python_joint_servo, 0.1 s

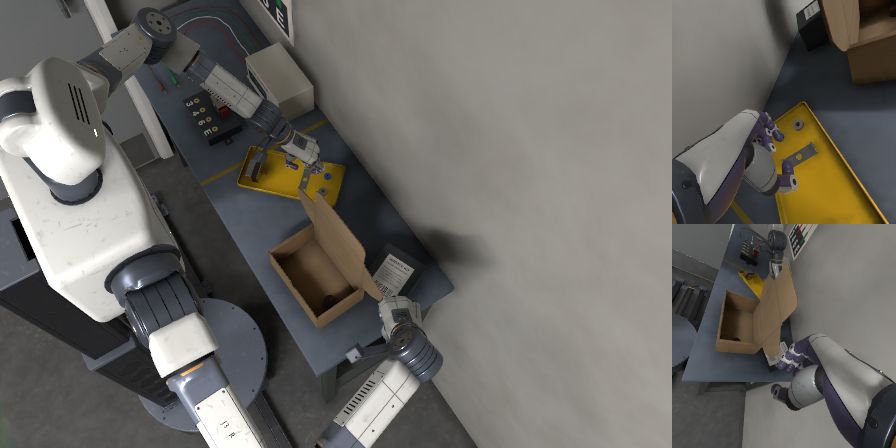R joints -10 74 7 109 102 -67 -53, 421 -383 1073, 0 0 -100, 46 89 0, 24, tips 15 27 124, 21 66 125, 5 66 125, -12 67 122, -27 69 109. L joints 63 41 -107 87 52 -20 23, 530 146 852, -1 0 -100, -69 72 1, 20, tips 17 -22 107, 17 -72 108, 6 -43 74, -10 -40 66, -21 -39 60. Torso joints 860. Base. Camera 147 -582 2230, 24 36 -90, 84 -54 2
right.servo_j([-0.180, 1.294, 0.115, 1.895, 1.789, -1.164, -0.919])
right.gripper.move(0.024)
right.move_thumb(0.015, 0.027, 0.124)
right.move_index(0.021, 0.066, 0.125)
right.move_middle(0.005, 0.066, 0.125)
right.move_ring(-0.012, 0.067, 0.122)
right.move_little(-0.027, 0.069, 0.109)
left.servo_j([1.105, 0.721, -1.871, 1.516, 0.909, -0.349, 0.401])
left.gripper.move(0.020)
left.move_thumb(0.017, -0.022, 0.107)
left.move_index(0.017, -0.072, 0.108)
left.move_middle(0.006, -0.043, 0.074)
left.move_ring(-0.010, -0.040, 0.066)
left.move_little(-0.021, -0.039, 0.060)
torso.move(0.860)
base.move(0.000, 0.000, 0.000)

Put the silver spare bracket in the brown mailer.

right.servo_j([-0.187, 1.292, 0.121, 1.896, 1.788, -1.163, -0.920])
left.servo_j([1.070, 0.686, -1.880, 1.443, 0.899, -0.301, 0.396])
left.move_thumb(0.017, -0.023, 0.107)
left.move_index(0.017, -0.071, 0.108)
left.move_little(-0.021, -0.039, 0.059)
torso.move(0.861)
